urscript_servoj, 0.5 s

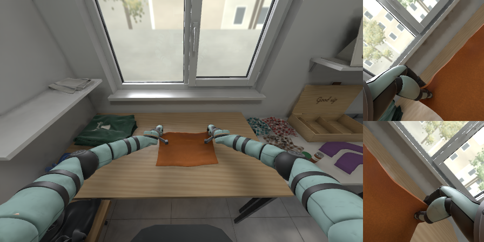R joints 55 34 -71 61 15 -35 88, 654 -184 931, 35 3 -93, 93 9 36, 0, tips 13 28 105, 19 41 105, 3 41 106. L joints 56 29 -72 61 15 -43 93, 647 134 931, 36 -3 -93, -93 7 -36, 0, tips 12 -29 106, 15 -40 105, 6 -39 106. Torso joints 392. Base. Head 0 40. Camera 87 0 1533, 75 0 -66, 0 -100 0
servoj([0.9524, 0.6001, -1.2454, 1.0569, 0.2699, -0.6031, 1.5287]) # right
rq_move(253) # right
set_thumb([0.013, 0.028, 0.105]) # right
set_index([0.019, 0.041, 0.105]) # right
set_middle([0.003, 0.041, 0.106]) # right
servoj([0.9709, 0.5121, -1.2566, 1.0732, 0.2604, -0.7426, 1.6255]) # left
rq_move(255) # left
set_thumb([0.012, -0.029, 0.106]) # left
set_index([0.015, -0.040, 0.105]) # left
set_middle([0.006, -0.039, 0.106]) # left
set_torso([0.392])
set_base([0.000, 0.000, 0.0000])
set_head([0.0016, 0.7001])

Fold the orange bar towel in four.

servoj([0.7708, 0.7437, -1.1432, 1.4542, 0.0745, -0.8276, 1.7101]) # right
rq_move(255) # right
set_thumb([0.015, 0.051, 0.097]) # right
set_index([0.016, 0.028, 0.099]) # right
set_middle([0.004, 0.033, 0.102]) # right
servoj([0.7757, 0.6512, -1.1665, 1.5063, 0.0873, -1.0148, 1.7823]) # left
set_thumb([0.014, -0.055, 0.096]) # left
set_index([0.017, -0.029, 0.099]) # left
set_middle([0.004, -0.031, 0.101]) # left
set_base([0.000, 0.000, -0.0004])
